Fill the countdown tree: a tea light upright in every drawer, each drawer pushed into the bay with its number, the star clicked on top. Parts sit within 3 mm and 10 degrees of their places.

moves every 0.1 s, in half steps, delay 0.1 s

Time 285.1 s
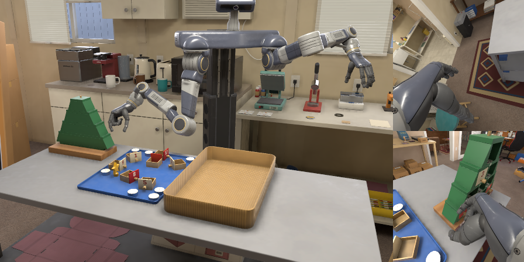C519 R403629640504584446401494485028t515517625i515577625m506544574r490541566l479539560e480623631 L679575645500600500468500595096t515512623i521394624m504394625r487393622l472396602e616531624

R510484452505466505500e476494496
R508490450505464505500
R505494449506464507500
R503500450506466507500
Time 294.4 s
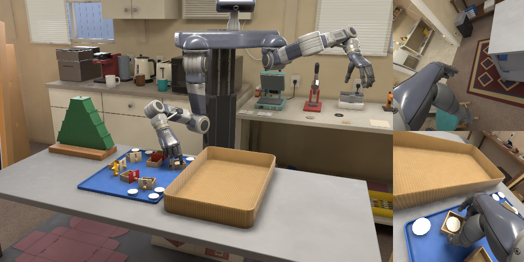C519 R475648592524597509537500407040t515509625i515584625m506544574r490540566l479538558e497630661 L679575645500600500468500595096t515512623i521394624m504394625r487393622l472396602e616531624

R488502493508500481500
R483506492510500477500l500501501
R483510492510500477500
R485514491509500477500
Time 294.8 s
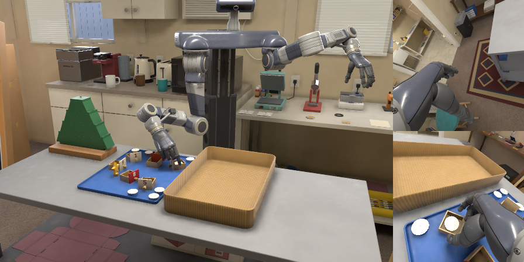C519 R473648591539591516537500407040t515509625i515584625m506544574r490540566l478539560e494630651 L679575645500600500468500595096t515512623i521394624m504394625r487393622l472396602e616531624

R486518493507500480500
R488522493506500484500
R490520494505500488500
R495512495
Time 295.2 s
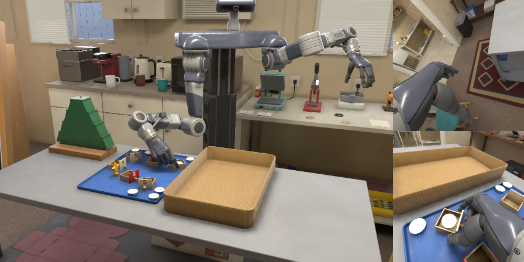C519 R471651590551584520537499407040t515509625i515584625m506544574r490540566l478539560e492629646 L679575645500600500468500595096t515512623i521394624m504394625r487393622l472396602e616531624

R498506499502500499500
hold
R501502498
Rt500503500i500496500
Rt500511500i500488500
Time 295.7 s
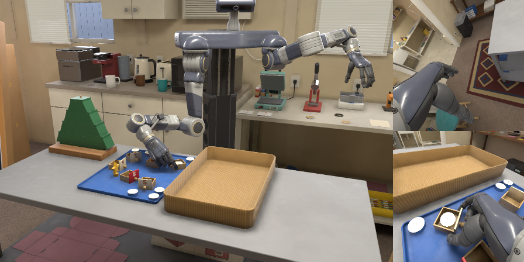C519 R470652590552583521537500407040t515509625i515584625m506544574r490540566l478539560e491629645 L679575645500600500468500595096t515512623i521394624m504394625r487393622l472396602e616531624

Ri500488500
Rt500505500
Rt500510498i501489498m500500499r500500499l501500499
Rt502524495i503476494m500500497r500500497l501500497
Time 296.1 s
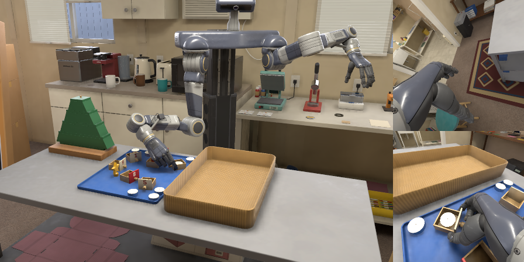C519 R470652590552583520537500407033t515513625i515578626m506544574r490540566l478539560e491629645 L679575645500600500468500595096t515512623i521394624m504394625r487393622l472396602e616531624

Rt503535491i504467490
Ri504468491m500500497r500500497l501500497
Rt503536490i504466489m500500497r500500497l501500498
Rm500500497l500500498
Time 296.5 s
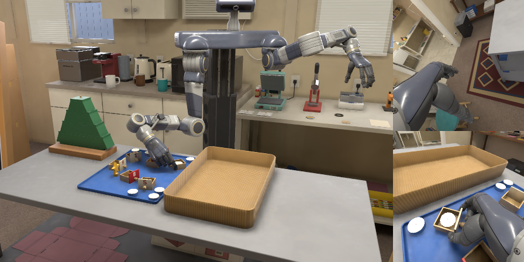C519 R470652590552583521537500407031t515514624i515577625m506544571r490540563l479539556e491629645 L679575645500600500468500595096t515512623i521394624m504394625r487393622l472396602e616531624

R499498498m500500497r500500497l500500498
R499486498e492500502
R498470499501502498500m500500497r500501497l500501498e479500514
R490460509501508498500e468502529
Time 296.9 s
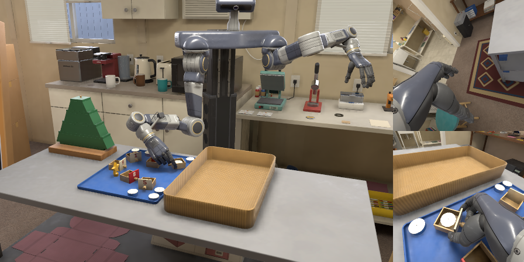C519 R470649590552583520537500407031t515514624i514577625m507544567r490540559l479540554e489629646 L679575645500600500468500595096t515512623i521394624m504394625r487393622l472396602e616531624

R480458520501514498500m500500497r500501498l500501498e470502537
R471468530501524498500e486502535
R461480539501532498500t502535491m500501498r500501498l500501498e504502530
R456486545499536498500e511502526
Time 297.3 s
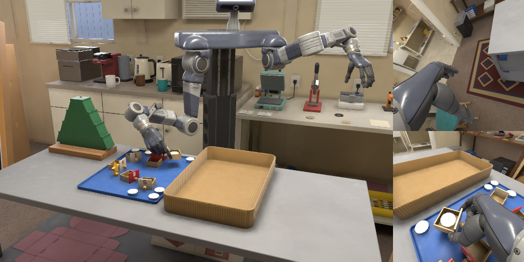C519 R463641597556582511520500402031t515514624i514577625m507544564r490541557l478541552e486629653 L679575645500600500468500595096t515512623i521394624m504394625r487393622l472396602e616531624

R456486545500536500500e510502522
R456486545502536499500t502536490r499502499e508502516
R454484545500536500500e505502513
R456486545500534500500e504500509
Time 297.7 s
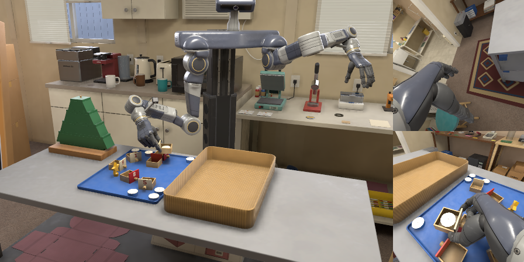C519 R454638605558582497495500400031t515514624i514577625m506545563r490543556l478542551e487630657 L679575645500600500468500595096t515512623i521394624m504394625r487393622l472396602e616531624

R455486543502534499500e503500505
R455486543502536499500
R456486545500536500500
R456486545500536500500
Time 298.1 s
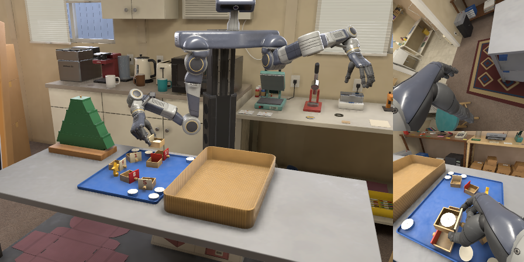C519 R444634615555582481467500405031t515514624i514577625m506545563r490543556l478542551e488630658 L679575645500600500468500595096t515512623i521394624m504394625r487393622l472396602e616531624

R456486545502536499500t501535490m500500499
R458488544502536501500
R457490542501536502500e491500488
R457492542500536500500e488498485
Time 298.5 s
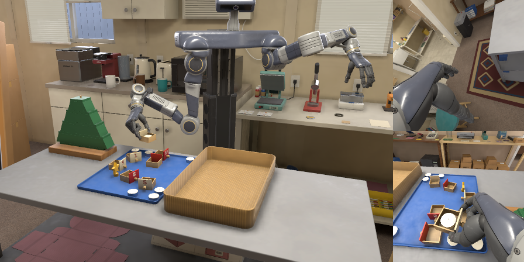C519 R434631625547582467442500419031t514514624i514577625m507545562r490543556l478542551e488630657 L679575645500600500468500595096t515512623i521394624m504394625r487393622l472396602e616531624

R459492542500534500500e486498485
R457494542500536500500e484498486
R457496542500536500500e482498486
R459496542502536499500e481496484
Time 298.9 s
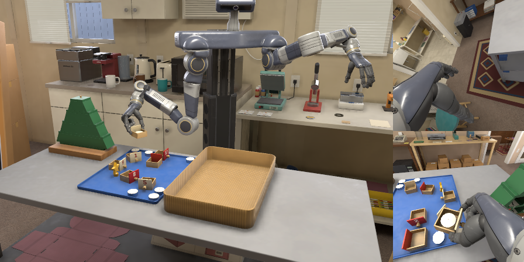C519 R423629634536582454422500438031t513514624i514577625m507545562r490543556l478542551e485629654 L679575645500600500468500595096t515512623i521394624m504394625r487393622l472396602e616531624

R459498542502536499500e482496488
R457500542500536500500
R459500542500536500500
R459500542502536501500e482496488
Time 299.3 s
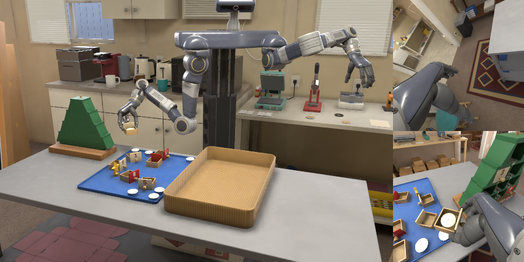C519 R412628645521581446406500465031t513514624i514577625m507545562r490543556l478542551e482629652 L679575645500600500468500595096t515512623i521394624m504394625r487393622l472396602e616531624

R459500542502536501500
R459502540500536500500
R459502542500536500500
R459500542500536500500
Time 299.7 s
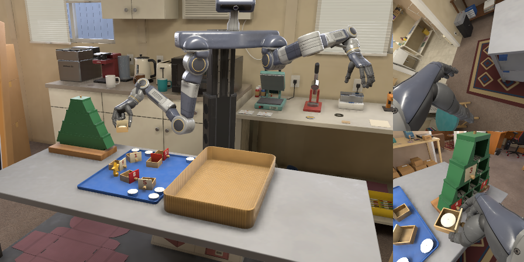C519 R403629654507581442401500489031t513514624i514577625m507545562r490543556l478542551e479628650 L679575645500600500468500595096t515512623i521394624m504394625r487393622l472396602e616531624

R459500542501536502500
R460500537502534501500
R463500534502534499500e481492484
R466502529500530500500e481492482
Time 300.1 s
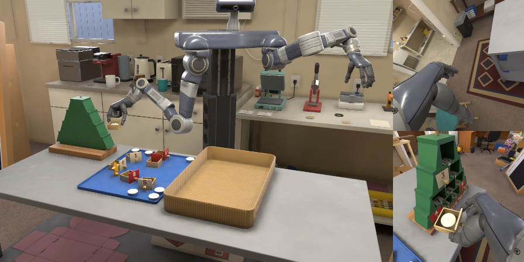C519 R393628663491582443401500516031t513514624i514577625m507545562r490543556l478542551e477627649 L679575645500600500468500595096t515512623i521394624m504394625r487393622l472396602e616531624

R468502521500526500500
R471500499500520500500
R473500476501512502500
R478502464502506501500
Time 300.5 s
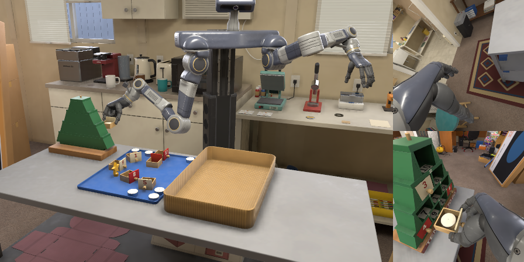C519 R386628666481581445406501534031t513514624i514577625m507545562r490543556l478542551e474626646 L679575645500600500468500595096t515512623i521394624m504394625r487393622l472396602e616531624

R487502464
R494500477
R500500492
hold
